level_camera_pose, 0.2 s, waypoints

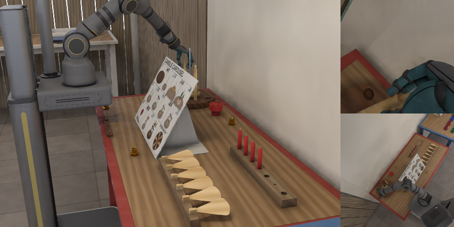R 62 433 1905, 1 100 -1, 97 0 24, 21, tips 12 22 105, 20 56 105, 6 56 105. Base. Camera 594, -1 34 94, 100 2 0
R516608726501600499597500524021t500500500i500500500m500500500 B500500500

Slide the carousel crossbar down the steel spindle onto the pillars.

R516603726501600499597500524027t500497500i499503500m500503500
